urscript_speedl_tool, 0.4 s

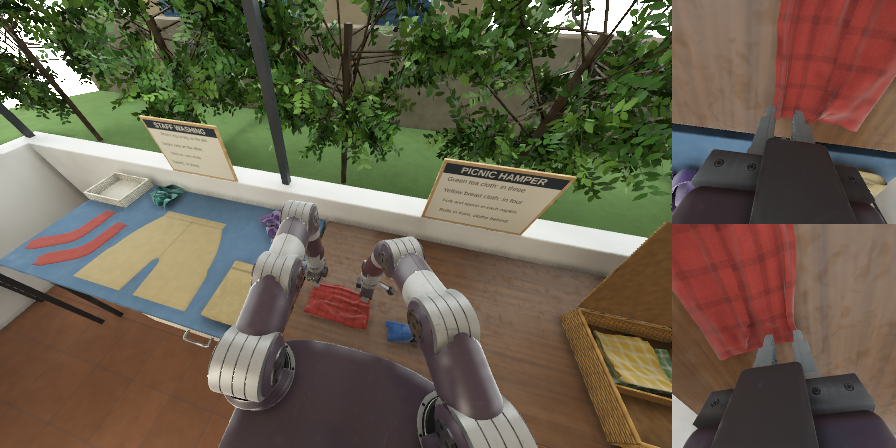R 126 912 407, -1 100 0, 29 0 96, 26. L -80 912 476, 0 100 0, -29 0 -96, 26. Base. Head 15 48. Camera 957, 0 75 67, 100 0 0

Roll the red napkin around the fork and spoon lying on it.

speedl(in_tool([0.002, 0.014, 0.017, 0.00, 0.00, 0.00]), a=5) # right
rq_move(183) # right
speedl(in_tool([0.000, -0.011, 0.017, 0.00, 0.00, 0.00]), a=5) # left
rq_move(184) # left
set_base([0.000, 0.000, 0.000])
set_head([0.00, 0.00])
